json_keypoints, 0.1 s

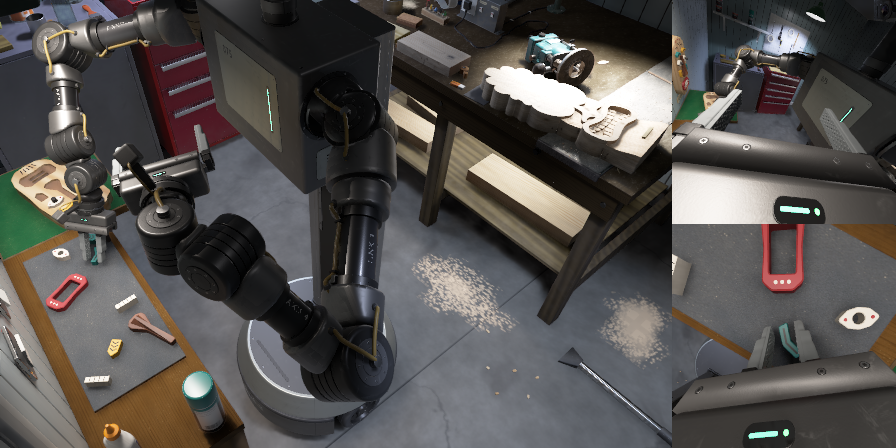R 502 -237 31, 32 29 -90, 67 -74 0, 29. L 359 131 549, -35 -94 -7, -93 34 12, 110. Base. Camera 534 790 1056, -42 -53 -74, -79 61 0
{"right": {"points": [463.4, -271.6, 139.2, 485.9, -218.4, 31.2, 518.6, -254.8, 31.2]}, "left": {"points": [401.1, 243.1, 557.4, 298.7, 152.8, 557.1, 420.0, 108.9, 541.1]}, "base": [0.0, 0.0, 0.000]}

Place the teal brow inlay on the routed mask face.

{"right": {"points": [463.4, -271.5, 139.9, 495.7, -229.1, 31.9, 509.0, -244.0, 31.9]}, "left": {"points": [401.0, 243.0, 557.4, 298.6, 152.8, 557.1, 419.9, 108.9, 541.1]}, "base": [0.2, 0.0, 0.000]}
